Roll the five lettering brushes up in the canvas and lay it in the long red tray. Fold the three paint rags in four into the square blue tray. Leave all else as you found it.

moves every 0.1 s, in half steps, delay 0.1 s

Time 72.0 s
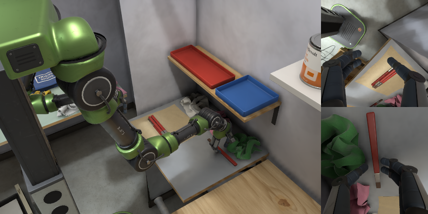C539 R550763495504600502415504448028t500477646i512522646m488521647e466695432 L432744536508600504543494590059t500539645i512462647m488462647e337684494

R493514505499498503500
R492514503
R494508502498500501500
R496504501498500501500
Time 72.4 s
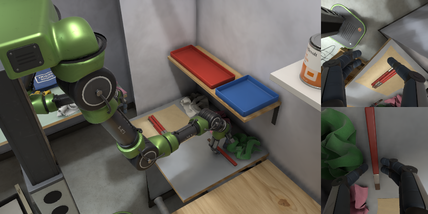C539 R549765496503600502415503447028t500477646i512522646m488521647e466695432 L432744536508600504543494590059t500539645i512462647m488462647e337684494

hold
hold
R499498498
hold
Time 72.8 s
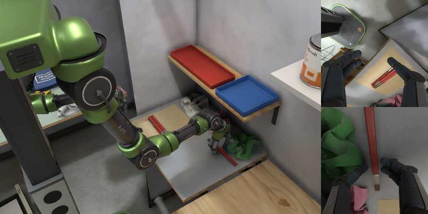C539 R549766496502600501415502447028t500477646i512522646m488521647e467694433 L432744536508600504543494590059t500539645i512462647m488462647e337684494

Rt500506500i500495500m500494500
hold
Rt500506500m500494500
Rt500506500i500495500m500494500
Rt500506500i500495500m500494500
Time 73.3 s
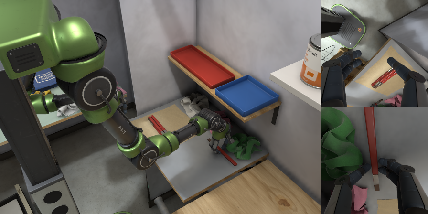C539 R549766496502600501415502447014t500484646i512516647m488515647e467694433 L431744536508600504543494590059t500539645i512462647m488462647e337684494

Rt500501499m500499499
Rt500503499i500499500m500497499
Rt500507497i500497498m500494497
Rt500510496i500495498m500492497
Rt500510496i500494498m500491497
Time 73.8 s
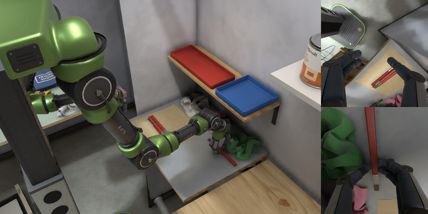C539 R549766496502600501415502447013t500485646i512515646m488514647e467694433 L432744536508600504543494590059t500539645i512462647m488462647e337684494

Ri500494498
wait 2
R489484498502500499500
R477468500503500497500
R456456507
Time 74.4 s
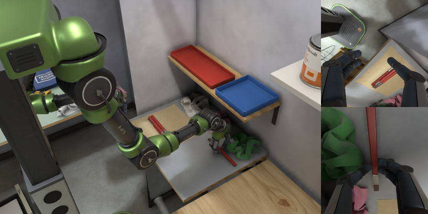C539 R548765496502600501415503447012t500486645i512515646m488514647e465695432 L432744536508600504543494590059t500539645i512462647m488462647e337684494

R437454514503500497500
R423458523502500499500
R416464527
R413470530499498503500
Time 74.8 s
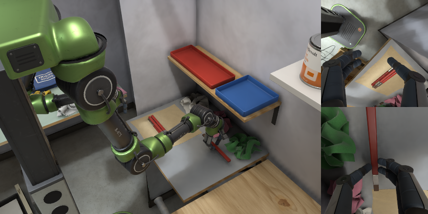C539 R539758498504600503415505447012t500486645i512515646m488514647e458697428 L431744536508600504543494590059t500539645i512462647m488462647e337684494

R414472534
R414478539
R416484544499500503500
R417490548
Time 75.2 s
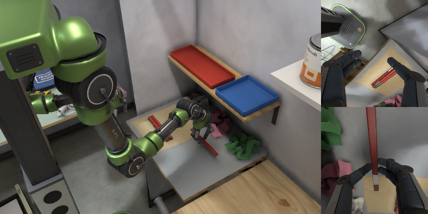C539 R525754504503600502416504446012t500486645i512515646m488514647e453698427 L432744536508600504543494590059t500539645i512462647m488462647e337684494

R420494551499500503500
R422496555
R420496556501498502500
R420496556501498502500
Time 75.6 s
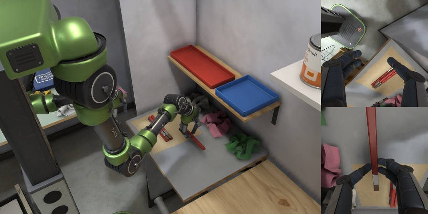C539 R512753513503600501416503446012t500486645i512515646m488514647e451698429 L431744536508600504543494590059t500539645i512462647m488462647e337684494

R419496554
R421496553499500503500
R421498553499500503500
R422496555
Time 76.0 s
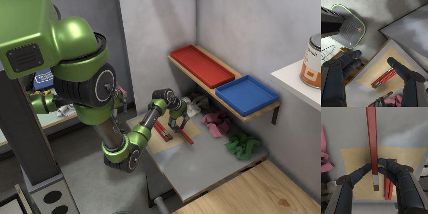C539 R499752522502600501416502446012t500486645i512515646m488514647e450697433 L431744536508600504543494590059t500539645i512462647m488462647e337684494

R420496556499498503500
R419498554
R421500553i500493497m500492497
R428512549
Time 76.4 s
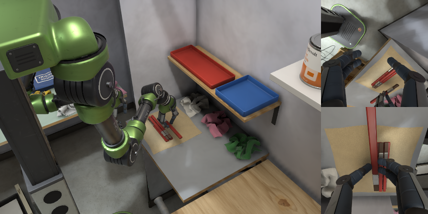C539 R487752531501600500416501445012t500486645i512515646m488514647e449696438 L431744536508600504543494590059t500539645i512462647m488462647e337684494

R439522543501500502500
R457532530
R473534520
R488526508
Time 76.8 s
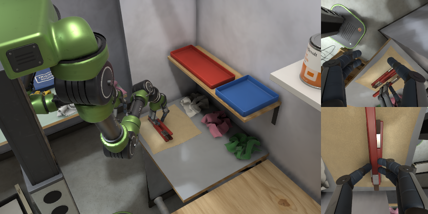C539 R477757538500600500416500445012t500486645i512515646m488514647e448694443 L431744536508600503543494590059t500539645i512462647m488462647e337684494

R494514502
hold
hold
hold
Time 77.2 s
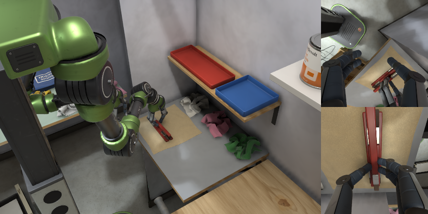C539 R476758539500600500416500445012t500486645i512515646m488514647e448694444 L431744536508600503543494590059t500539645i512462647m488462647e337684494

R499500498
R499502498
R499504498500502500500
hold
R501504497
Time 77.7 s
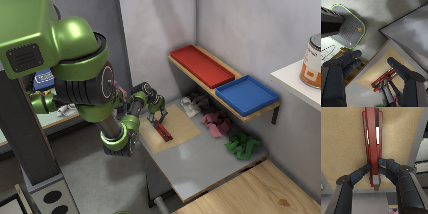C539 R476759539500600500416500446012t500486645i512515646m488514647e448694444 L431744536508600503543494590059t500539645i512462647m488462647e337684494

R501504496500502500500
R501504496
R499504498
R499504498502502499500
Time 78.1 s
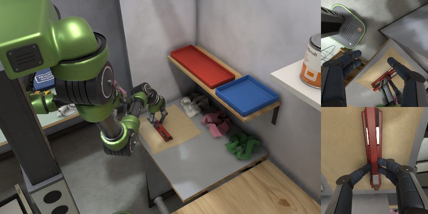C539 R477760539500600500416500446012t500486645i512515646m488514647e448694444 L431744536508600503543494590059t500539645i512462647m488462647e337684494

R499504498
hold
R499502496500500500500
hold
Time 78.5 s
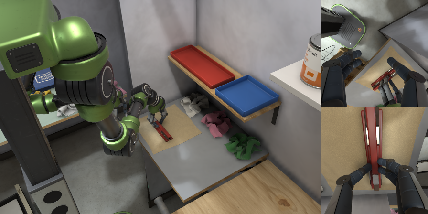C539 R477760539500600501415501447012t500486645i512515646m488514647e448694444 L431744536508600503543494590059t500539645i512462647m488462647e337684494

hold
R499500498t500506498i500495498m500494498
Rt500502499i500498499m500498499
Rt500499500i500501500m500501500
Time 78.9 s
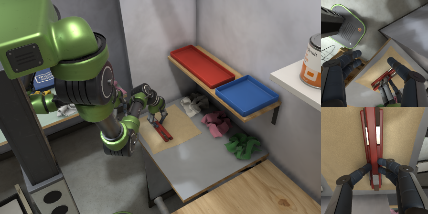C539 R477760539500600501415500447013t500485645i512515646m488515647e448694444 L431744536508600503543494590059t500539645i512462647m488462647e337684494

Rt500498500i500502500m500502500
Rt500497500i500503500m500503500
Rt500496500i500504500m500504500
Rt500497500i500502500m500504500
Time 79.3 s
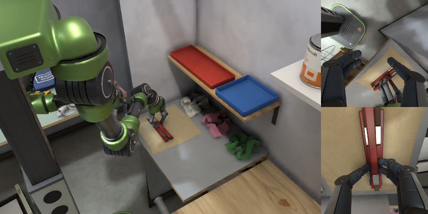C539 R477761539500600500415500447020t500481646i512519646m488517646e448694444 L431744536508600503543494590059t500539645i512462647m488462647e337684494

Rm500504500
Rm500504501
hold
Rt500499500m500501500
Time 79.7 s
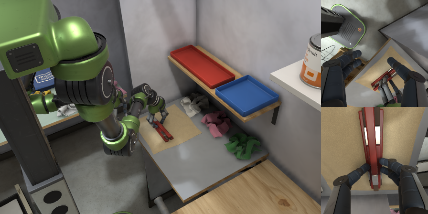C539 R477761539500600500415500447024t500479646i512519646m488521647e448694444 L431744536508600503543494590059t500539645i512462647m488462647e337684494

hold
Ri500501501m500499500
Rm500499500
hold
R499492498 L504500499501504502500t500492500i500508500m500508500
R499480496 L513504500499508504500t500488500i500512500m500512500
R499466490 L525508504496516508500t500488500i500512500m500512500
R495456480 L536512506495522510500t500489500i500512500m500512500
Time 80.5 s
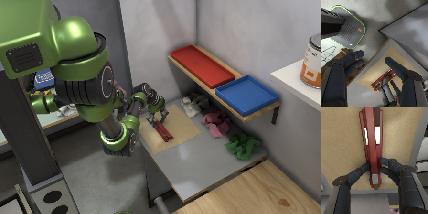C539 R476758538500600500415500447024t500479646i512520647m488520647e448694444 L433745537506600503546495589039t500529645i512472647m488472647e339686494

R493458467500502500500 L543516508495528510500t500492498i500507499m500507499
R487472451 L549518508497530510500t500498500i500502500m500502500
R484486442 L549522508500532506500t500493498i500505498m500505498
R480498437 L549522508501532502500t500483494i500513496m500513496
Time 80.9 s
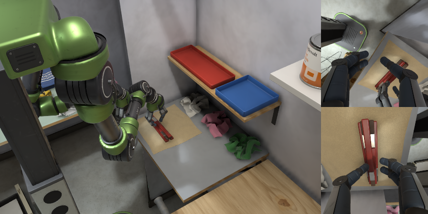C539 R475753532500600501415500448024t500479646i512520647m488520647e446696437 L440748538500600500560500580025t500521645i512479646m488479646e348690495

R479502435498502501500 L549524506500530500500t500498500i500502500m500502500
R479504433 L549524506500530500500t500493498i500507499m500507499
R479506433 L546526505500528500500t500510504i500494503m500494503
R479512435 L544530504500528500500i500495502m500495502
